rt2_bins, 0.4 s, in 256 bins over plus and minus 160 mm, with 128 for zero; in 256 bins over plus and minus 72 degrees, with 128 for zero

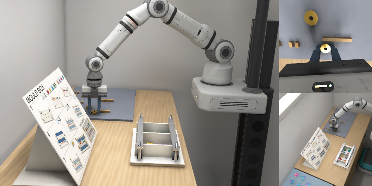R 648 205 25, 0 0 -100, -99 -13 0, 29. Base. Camera 431 1721 537, 1 -96 -27, -100 -2 4

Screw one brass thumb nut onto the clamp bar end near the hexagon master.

0 128 128 134 128 128 128 255 128 128 128
